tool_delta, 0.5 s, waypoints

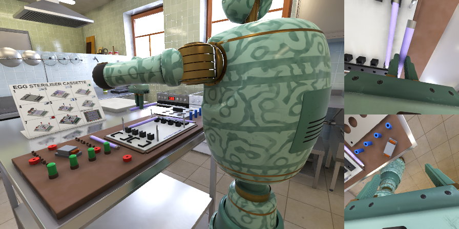R 304 82 1045, 0 100 0, 84 0 55, 110. L -177 190 889, -1 100 2, -79 -2 61, 15. Base. Camera 323, -1 26 97, 100 3 0

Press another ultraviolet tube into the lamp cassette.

R500500500500500500500 L541412509502500500485
